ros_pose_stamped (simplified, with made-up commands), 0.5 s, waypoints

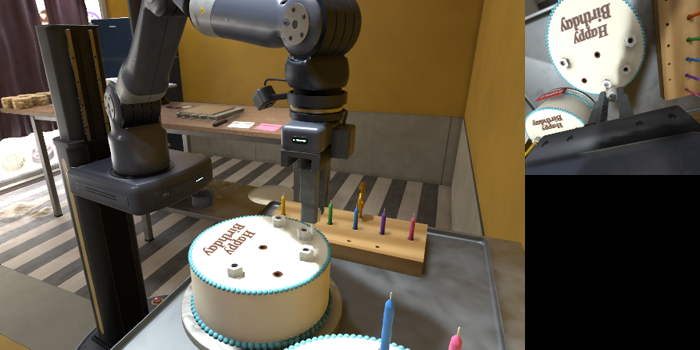R 643 -190 169, -1 0 -100, -12 99 0, 19. Base. Camera 825 -585 378, -52 78 -35, 84 54 -2
pose: {position: {x: 0.6429, y: -0.1901, z: 0.1695}, orientation: {x: 0.062, y: -0.998, z: 0.001, w: 0.005}}
gripper: {position: 0.0190}
base: {forward: 0.0000, left: 0.0000, turn_left: 0.000}

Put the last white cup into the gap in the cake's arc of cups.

pose: {position: {x: 0.6260, y: -0.2559, z: 0.1567}, orientation: {x: 0.062, y: -0.998, z: 0.003, w: 0.005}}
gripper: {position: 0.0154}
